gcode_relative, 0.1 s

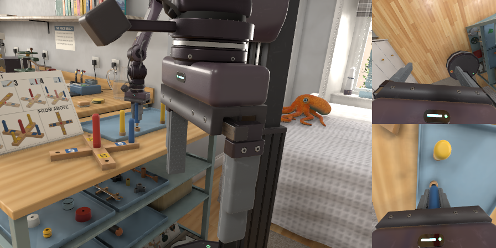R 190 -485 72, 0 0 -100, 69 -73 0, 22. L 375 519 284, 0 1 -100, 0 -100 -1, 110. Base. Camera 487 731 419, -39 -87 -29, -92 39 6

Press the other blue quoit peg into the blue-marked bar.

T1 G91 G1 X0.0 Y0.2 Z1.0 A0.0 B0.0 C0.0 S0.4
